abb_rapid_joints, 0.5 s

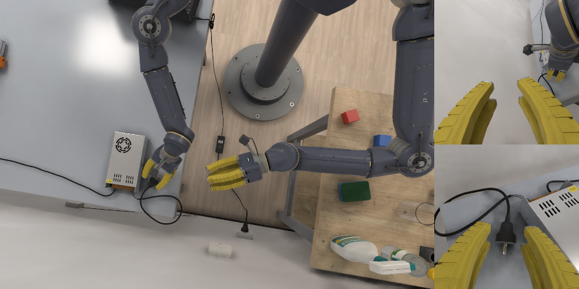R joints 73 9 -110 59 42 -56 -72, 848 -64 42, 76 -5 -65, -6 -100 0, 47. L joints 57 45 -78 105 -20 -24 -136, 712 107 250, 78 -62 -9, -41 -41 -82, 34. Camera 688 122 1122, -8 -7 -99, -59 81 0
T_ROB_R: MoveAbsJ [73.3,9.1,-109.8,58.7,42.5,-56.1,-72.3], vmax, fine, tool0;
T_ROB_R: g_MoveTo 47.3;
T_ROB_L: MoveAbsJ [57.3,45.2,-78.3,105.2,-20.1,-23.5,-136.1], vmax, fine, tool0;
T_ROB_L: g_MoveTo 34.1;

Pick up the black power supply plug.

T_ROB_R: MoveAbsJ [71.8,6.5,-110.3,51.1,42.0,-50.7,-75.8], vmax, fine, tool0;
T_ROB_R: g_MoveTo 46.5;
T_ROB_L: MoveAbsJ [57.3,45.2,-78.3,105.1,-20.2,-23.4,-136.1], vmax, fine, tool0;
T_ROB_L: g_MoveTo 33.2;
